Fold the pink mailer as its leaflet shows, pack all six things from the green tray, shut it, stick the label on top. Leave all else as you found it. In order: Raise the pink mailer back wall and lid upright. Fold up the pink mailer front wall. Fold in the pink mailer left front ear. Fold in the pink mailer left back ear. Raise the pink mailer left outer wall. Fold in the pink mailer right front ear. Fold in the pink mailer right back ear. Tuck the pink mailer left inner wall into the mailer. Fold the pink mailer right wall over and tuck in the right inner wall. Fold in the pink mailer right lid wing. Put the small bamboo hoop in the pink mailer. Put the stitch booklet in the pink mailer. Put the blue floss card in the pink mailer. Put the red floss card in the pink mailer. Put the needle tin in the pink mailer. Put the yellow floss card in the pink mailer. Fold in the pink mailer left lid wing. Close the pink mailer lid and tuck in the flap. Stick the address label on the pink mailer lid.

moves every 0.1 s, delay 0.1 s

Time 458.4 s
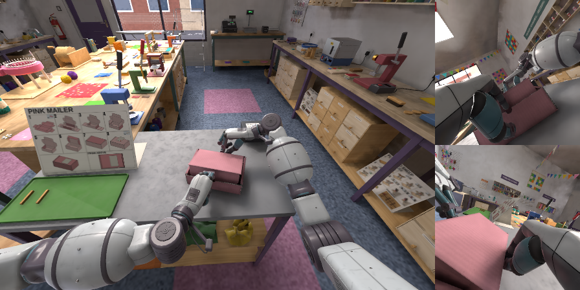C542 R508635388456589486412461526000t519549654i525565655m509555593e580631289 L493632342522572566478570432021t521471653i522413654m508445593e361607265 E500542

hold
Li499497501
hold
hold
Li499498501
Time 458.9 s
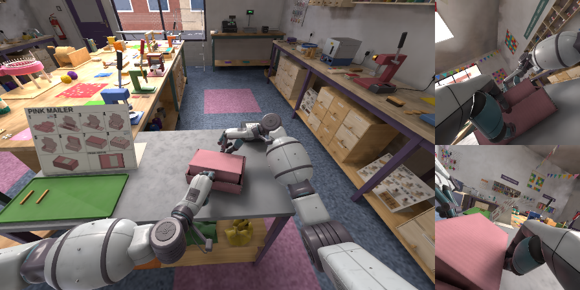C542 R508635389456589486412461526000t519549654i525565655m509555593e580631289 L493632342522572566478570432021t521471653i522413654m508445593e361607265 E500542

hold
hold
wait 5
L499498495t500498500i500502500
L497494490t500496500i500505500
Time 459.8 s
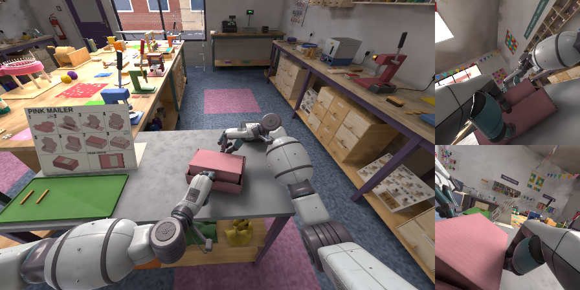C542 R508635389456589486412461526000t519549654i525565655m509555593e580631289 L493632342522572566478570432021t521471653i522413655m508445593e361607265 E500542

R500500499 L495485489497504501500t500496500i501506500
L494475492495509502500t500496500i501506500
L493467494493511503500t500497500i501506500
L494469494493511503500t500497500i500506500
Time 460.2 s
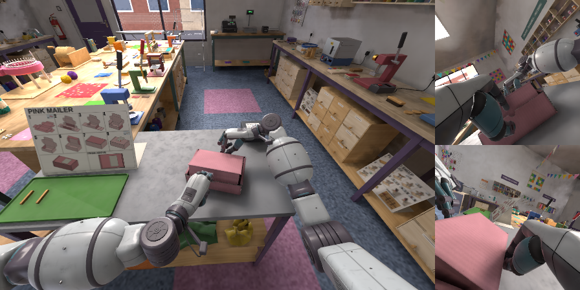C542 R508635388456589486412461526000t519549654i525565655m509555593e580631289 L491627338524574563473567431014t521466653i523419655m508445593e356601264 E500542

L497479496t500497500i500506500
L499492499498503500500t500496500i501506500
Lt500496500i501506500
Lt500496500i501506500
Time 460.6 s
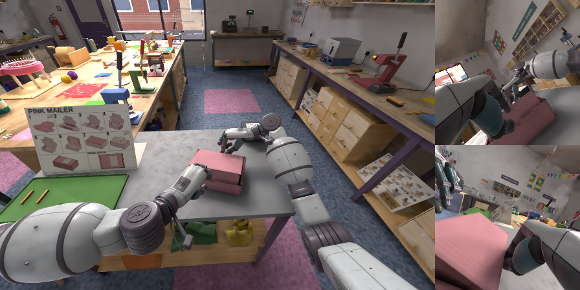C542 R508635388456589486412461526000t519549654i525565655m509555593e580631289 L490618336528579555464562430007t521463653i524426655m508445593e351591266 E500542

Lt500496500i501506500
Lt500496500i501506500
Lt500496500i500504500
Lt500496500
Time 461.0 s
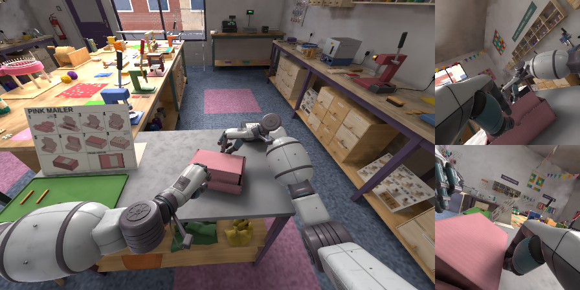C542 R508635388456589486412461526000t519549654i525565655m509555593e580631289 L490618336528579555464562430000t522458653i525433655m508445593e351590266 E500542

Lt500496500
Lt500496500
Lt500495500
Lt500494500
Lt500495498i501503499m500500499
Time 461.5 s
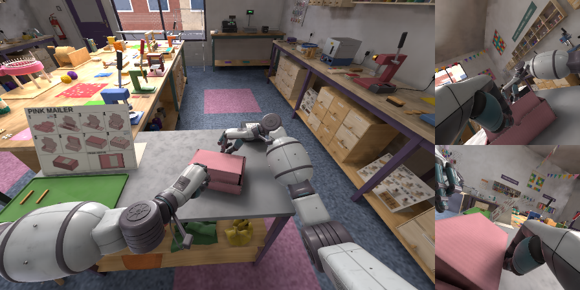C542 R508635388456589486412461526000t519549654i525565655m509555593e580631289 L490618336528579555464562430000t522453654i525436655m508445593e351590266 E500542

Lt500494498i501505499m500501498
Lt500497498i500503499
Lt503476491i504522491m501500497
Lt504466484i506533483m501500496
